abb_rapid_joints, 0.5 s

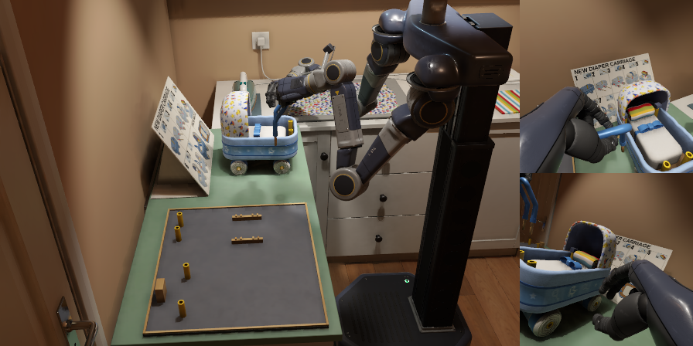R joints 70 36 -18 62 88 -102 -64, 440 -418 137, 27 63 -72, 73 35 58, 30, tips 15 24 124, 24 69 125, 7 69 125, -10 40 66, -22 39 60. L joints -7 42 -30 123 13 -100 57, 426 -64 319, 14 -57 -81, -98 5 -20, 3, tips 15 -33 124, 16 -57 125, 7 -45 63, -11 -43 56, -22 -42 51. Torso joints 619. Base. Camera 509 1392 973, 0 -85 -53, -100 2 -3
T_ROB_R: MoveAbsJ [69.5,35.6,-17.9,62.1,88.4,-102.2,-64.2], vmax, fine, tool0;
T_ROB_R: g_MoveTo 30.1;
T_ROB_R: Set_thumb [15.0,24.3,124.4];
T_ROB_R: Set_index [23.8,69.5,125.1];
T_ROB_R: Set_middle [6.5,69.3,125.3];
T_ROB_R: Set_ring [-10.0,40.4,66.1];
T_ROB_R: Set_little [-21.5,39.3,59.7];
T_ROB_L: MoveAbsJ [-7.3,41.5,-30.2,123.2,13.0,-99.7,57.3], vmax, fine, tool0;
T_ROB_L: g_MoveTo 3.1;
T_ROB_L: Set_thumb [15.1,-32.7,124.1];
T_ROB_L: Set_index [16.2,-56.8,125.5];
T_ROB_L: Set_middle [6.8,-44.9,62.7];
T_ROB_L: Set_ring [-10.5,-42.6,56.4];
T_ROB_L: Set_little [-22.0,-41.7,51.3];
Set_torso [618.6];
Set_base [0.0,0.0,0.0];

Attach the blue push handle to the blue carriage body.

T_ROB_R: MoveAbsJ [69.5,35.6,-17.9,62.2,88.4,-102.2,-64.0], vmax, fine, tool0;
T_ROB_R: g_MoveTo 30.3;
T_ROB_R: Set_thumb [14.8,23.8,124.5];
T_ROB_R: Set_index [23.0,69.2,125.6];
T_ROB_R: Set_middle [6.8,69.4,125.4];
T_ROB_R: Set_ring [-10.0,40.4,65.4];
T_ROB_R: Set_little [-21.6,39.5,60.0];
T_ROB_L: MoveAbsJ [-26.1,47.2,-38.4,114.8,-1.1,-101.7,72.8], vmax, fine, tool0;
T_ROB_L: g_MoveTo 0.4;
T_ROB_L: Set_thumb [16.0,-43.1,121.4];
T_ROB_L: Set_index [17.8,-46.4,122.0];
T_ROB_L: Set_ring [-10.8,-42.9,56.1];
T_ROB_L: Set_little [-21.5,-41.6,51.2];
Set_base [0.1,0.0,0.0];
